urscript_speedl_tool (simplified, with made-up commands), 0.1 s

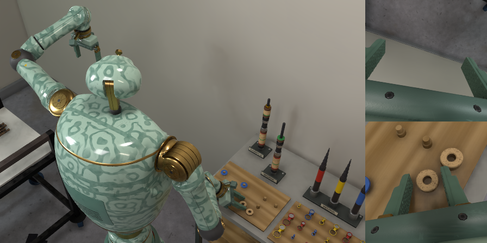R 238 1508 1057, 76 65 -3, -3 -1 -100, 41. L -425 1058 1504, 0 100 0, -84 0 54, 110. Base. Camera 1536, -1 69 72, 100 1 0

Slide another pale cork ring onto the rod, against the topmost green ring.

right: speedl(in_tool([-0.003, -0.002, 0.004, 0.00, 0.00, 0.00]), a=5)
right: rq_move(159)
left: speedl(in_tool([0.000, 0.000, 0.000, 0.00, 0.00, 0.00]), a=5)
left: rq_move(0)
set_base([0.000, 0.000, 0.00])
